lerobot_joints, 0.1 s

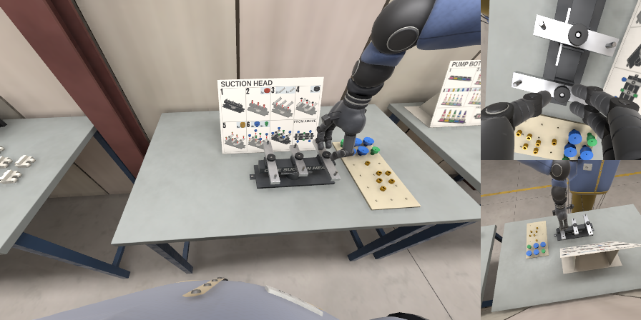R joints 127 44 -120 128 -73 18 147, 599 -230 141, 0 -1 -100, 92 39 0, 30, tips 0 -27 176, 15 26 178, -15 26 178. Torso joints 614. Base. Camera 133 6 577, 65 11 -76, 16 -99 0
{"j1.pos": 127.0, "j2.pos": 44.2, "j3.pos": -119.8, "j4.pos": 128.4, "j5.pos": -72.5, "j6.pos": 18.3, "j7.pos": 147.2, "grip.pos": 20, "thumb_x.pos": 0.0, "thumb_y.pos": -26.9, "thumb_z.pos": 176.4, "index_x.pos": 15.2, "index_y.pos": 25.6, "index_z.pos": 177.9, "middle_x.pos": -15.2, "middle_y.pos": 25.5, "middle_z.pos": 177.7, "t1.pos": 614.3, "forward.pos": 0.0, "left.pos": 0.0, "turn_left.pos": 0.0}

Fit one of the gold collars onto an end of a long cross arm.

{"j1.pos": 130.1, "j2.pos": 44.6, "j3.pos": -120.8, "j4.pos": 127.7, "j5.pos": -72.8, "j6.pos": 20.9, "j7.pos": 139.2, "grip.pos": 20, "thumb_x.pos": 0.0, "thumb_y.pos": -27.3, "thumb_z.pos": 176.6, "index_x.pos": 15.2, "index_y.pos": 25.5, "index_z.pos": 177.9, "middle_x.pos": -15.2, "middle_y.pos": 25.5, "middle_z.pos": 178.0, "t1.pos": 612.8, "forward.pos": -0.1, "left.pos": 0.0, "turn_left.pos": 0.0}
